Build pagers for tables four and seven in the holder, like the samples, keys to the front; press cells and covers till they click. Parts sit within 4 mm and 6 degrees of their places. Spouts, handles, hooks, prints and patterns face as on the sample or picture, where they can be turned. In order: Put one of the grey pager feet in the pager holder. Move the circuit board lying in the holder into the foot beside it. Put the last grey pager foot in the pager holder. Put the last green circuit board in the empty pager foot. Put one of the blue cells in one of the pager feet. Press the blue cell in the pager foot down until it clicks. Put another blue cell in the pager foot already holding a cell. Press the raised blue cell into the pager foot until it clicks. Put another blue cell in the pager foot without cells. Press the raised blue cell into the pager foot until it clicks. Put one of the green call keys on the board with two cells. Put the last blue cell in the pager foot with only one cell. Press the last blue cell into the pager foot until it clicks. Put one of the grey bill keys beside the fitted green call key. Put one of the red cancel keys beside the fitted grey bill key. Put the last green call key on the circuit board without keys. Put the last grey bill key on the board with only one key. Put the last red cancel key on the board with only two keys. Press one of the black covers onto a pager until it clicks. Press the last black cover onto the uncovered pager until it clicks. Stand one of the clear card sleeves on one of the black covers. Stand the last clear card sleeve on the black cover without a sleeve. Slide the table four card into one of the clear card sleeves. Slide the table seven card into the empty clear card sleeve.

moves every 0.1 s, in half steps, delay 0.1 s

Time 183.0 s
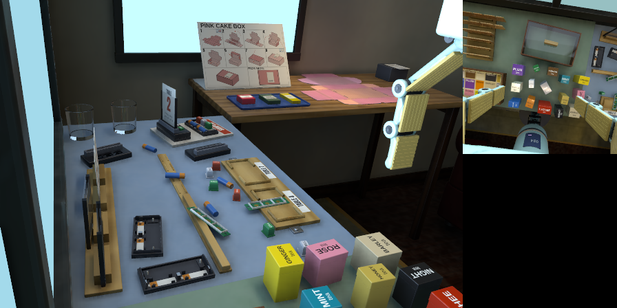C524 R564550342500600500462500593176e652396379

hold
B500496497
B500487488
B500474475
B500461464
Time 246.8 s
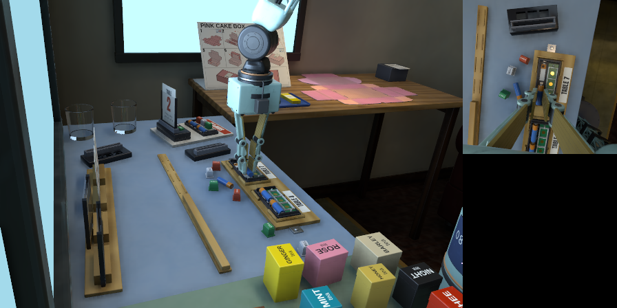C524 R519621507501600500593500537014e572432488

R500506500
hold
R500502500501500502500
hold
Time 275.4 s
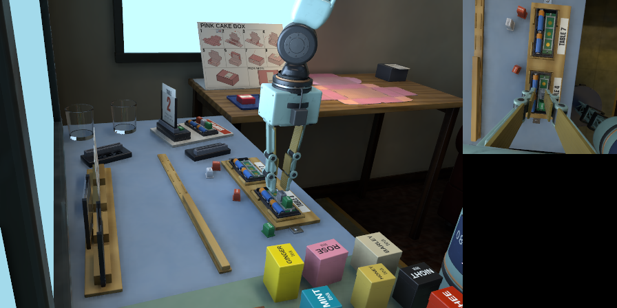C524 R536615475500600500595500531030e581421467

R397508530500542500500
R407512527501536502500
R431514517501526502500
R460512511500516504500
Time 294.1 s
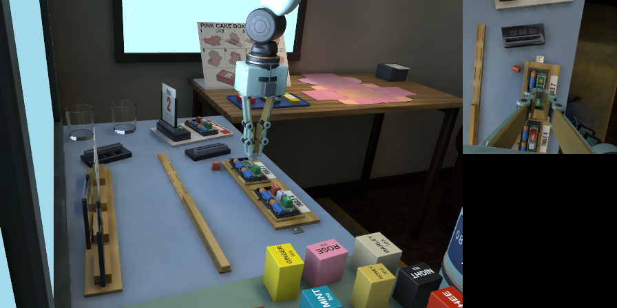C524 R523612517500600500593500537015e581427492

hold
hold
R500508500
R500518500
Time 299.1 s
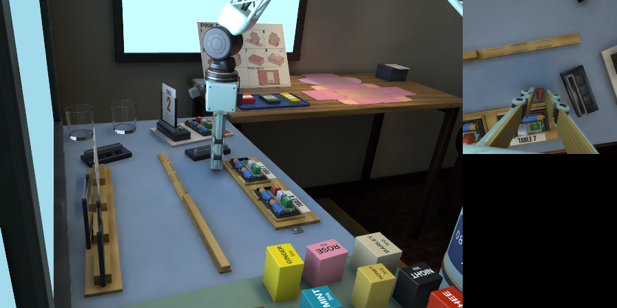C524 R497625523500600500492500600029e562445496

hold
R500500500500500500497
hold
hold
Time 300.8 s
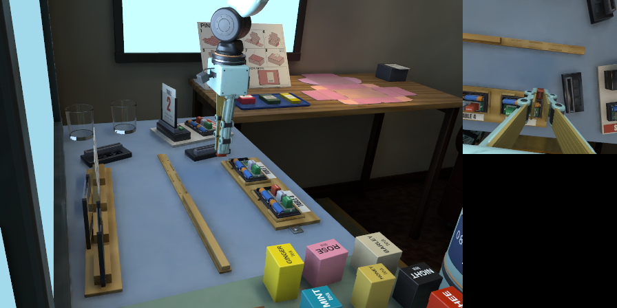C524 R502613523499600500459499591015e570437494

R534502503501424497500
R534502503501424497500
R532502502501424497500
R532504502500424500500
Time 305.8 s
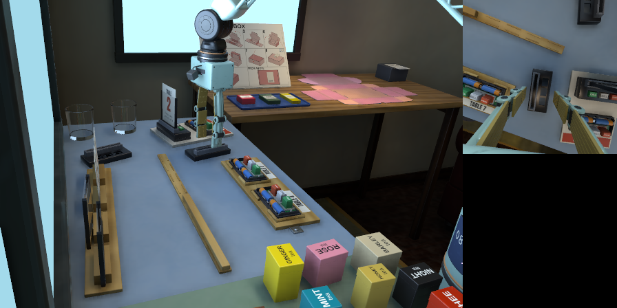C524 R490617550500600500442500582077e564450510

R499522498
R500528500
R500528500
R500526500
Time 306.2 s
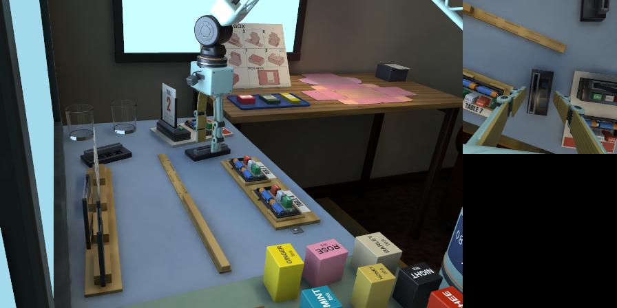C524 R490622550500600500442500582077e563452511

R500522500
R500516500
R500510500
R500506500
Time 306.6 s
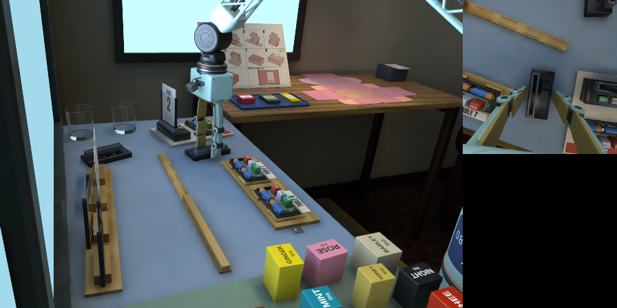C524 R490626550500600500442500582077e561455512

hold
R500500500500500500481
hold
hold
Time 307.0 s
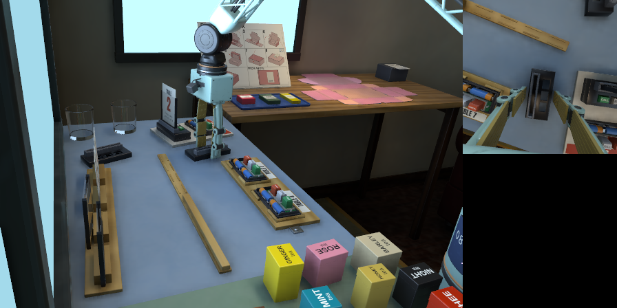C524 R490627550500600500442500582074e560456512

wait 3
R500500500500500500495
hold
hold
R500486500
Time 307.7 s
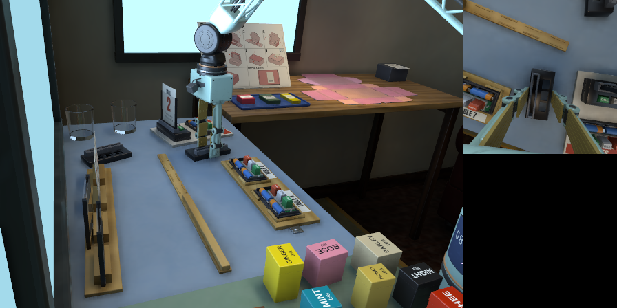C524 R490627550500600500442500582061e560456512

R501470497500502500500
R509444488500508500500
R517432474500518500500
R533440446500536500500
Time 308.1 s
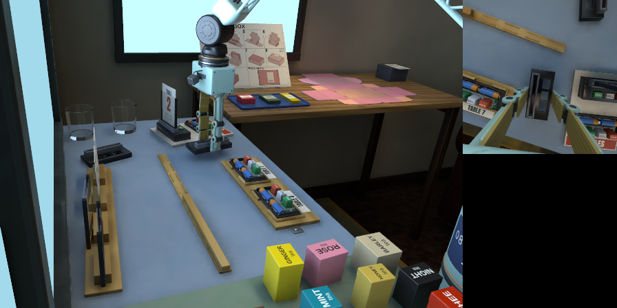C524 R491618548499600500446499584061e563451510

R548466419499554498500
R557486404498564497500
R563496398498566497500
R562504397495568496500
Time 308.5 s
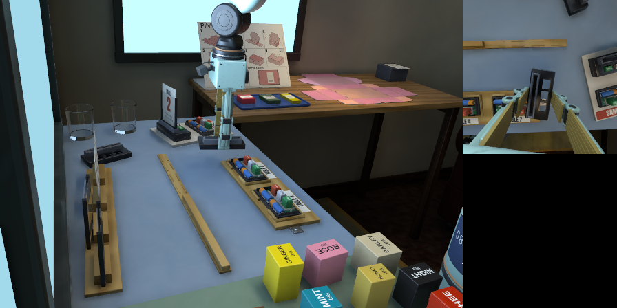C524 R502611530498600502485498599061e571437499

R563504398495568496500
R561502402495566496500
R561504402496566498500
R562504399496566498500
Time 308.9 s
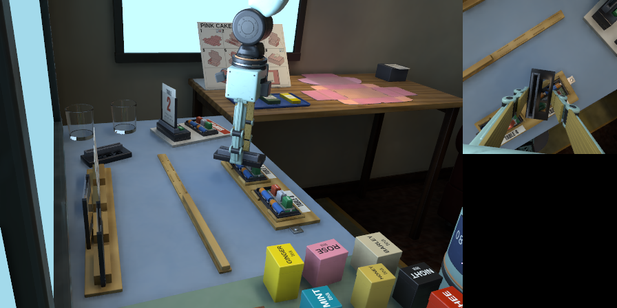C524 R515612508499600502536499593061e576429487

R562506399496566498500
R562504399496566498500
R559506403496564498500
R555504412494560497500
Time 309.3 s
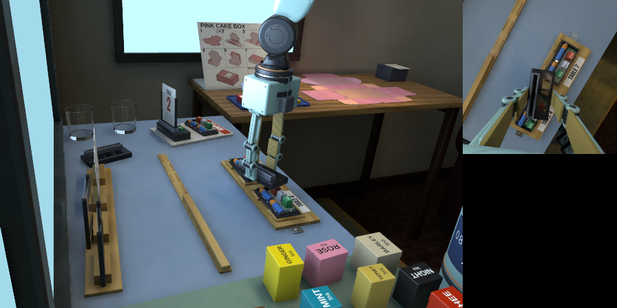C524 R529613486499600502577500563061e580423474

R542506434494546497500
R528504456496528498500
R511502480496514498500
R501502495
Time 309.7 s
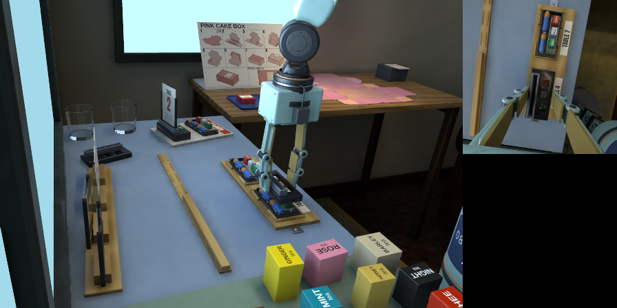C524 R537613473499600501593500537061e582420465

hold
hold
R500500500
hold
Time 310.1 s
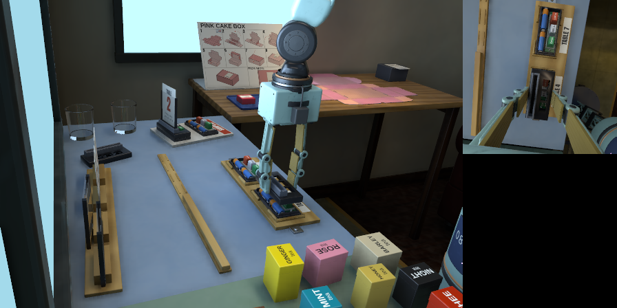C524 R537614473500600500593500536061e582420466

hold
R500506500
R500514500
R500520500500498500500
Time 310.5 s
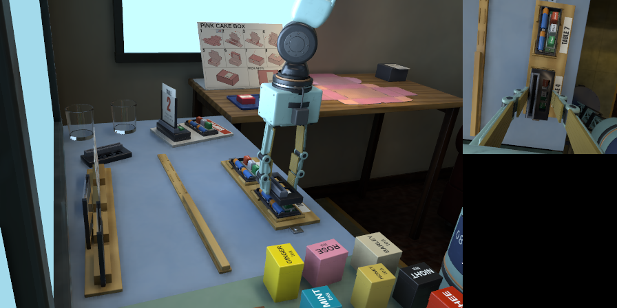C524 R538614473500600500593500537061e581420466

R500520500
R500516500
R500512500
R500510500
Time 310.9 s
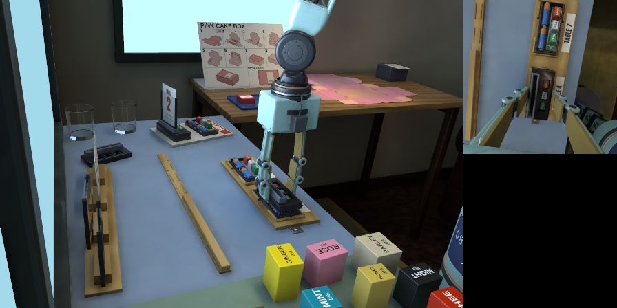C524 R537619473500600500593500537061e578423466

R500510500
R500508500
R502508499
hold
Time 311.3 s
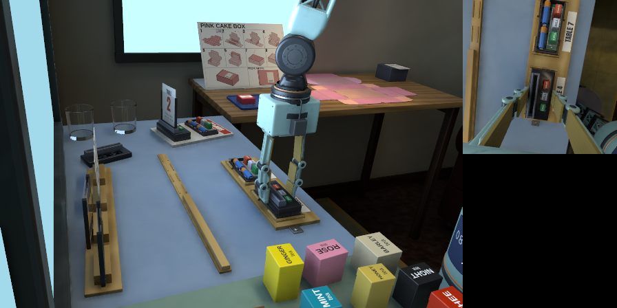C524 R537621473500600500593500537061e576425467

R500502500
hold
hold
R500506500
R500512500
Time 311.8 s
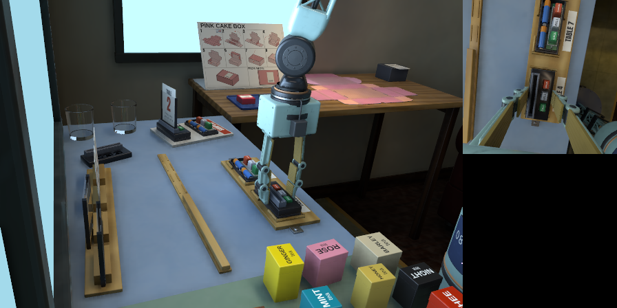C524 R537621473500600500593500537061e575425467

R500514500
R500518500
hold
hold
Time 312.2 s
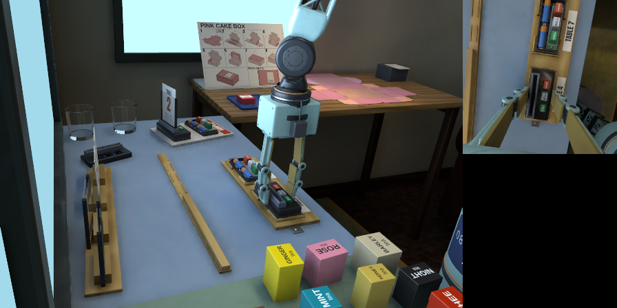C524 R537621473500600500593500537061e575425467

R500510500
R500502500500500500510
R500502500500500500509
hold
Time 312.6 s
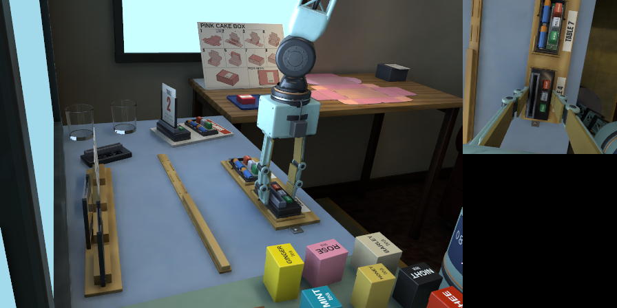C524 R537621473500600500593500537061e575425467

R500500500
hold
R500488500
R500478500
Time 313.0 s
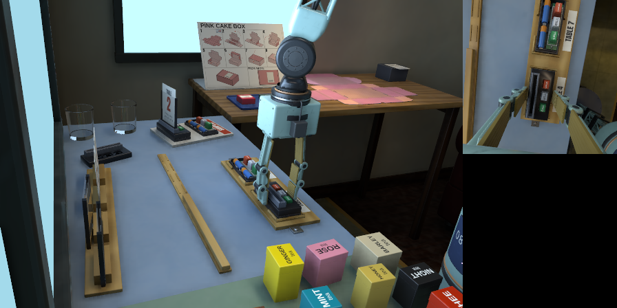C524 R537621473500600500593500538071e575425467

R500464500
R495460503500498500506
R480470509500492500500
R460488519500482500500
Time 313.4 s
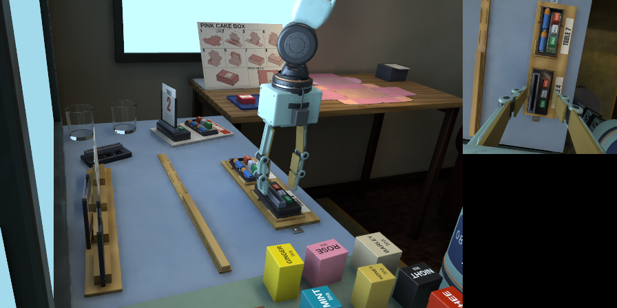C524 R537614474500600500592500539072e581421466

R427498533499468498500
R403500545499458498500
R389504551500452500500
R385504553501450502500
